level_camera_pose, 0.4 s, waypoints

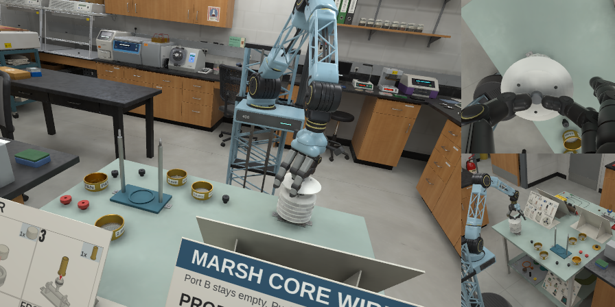R 288 442 802, 0 100 3, -71 2 -70, 14, tips 0 -22 158, 30 95 176, 0 15 160, -30 98 175. Base. Camera 619, 5 43 90, 99 -11 0
R572610451500600503429502430014t500500500i500500500m500500500r500500500 B500500500

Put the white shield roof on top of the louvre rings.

R572613451500600502429502430000t500505498m500492496
